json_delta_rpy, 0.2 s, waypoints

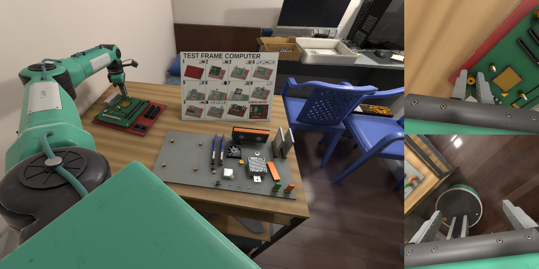R 442 -235 284, 0 0 -100, 0 -100 0, 110. L 456 869 45, 0 0 -100, -58 -81 0, 17. Base. Head 40 47. Camera 115 53 576, 52 44 -73, 64 -77 0

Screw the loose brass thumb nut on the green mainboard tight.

{"right": {"position": {"x": -0.3, "y": -0.1, "z": 0.1}, "rotation": {"roll": 0.0, "pitch": -0.1, "yaw": 0.0}}, "left": {"position": {"x": 0.9, "y": 2.8, "z": 0.3}, "rotation": {"roll": 0.0, "pitch": 0.1, "yaw": 26.5}}, "base": {"forward": 0.0, "left": 0.1, "turn_left": 0.0}}
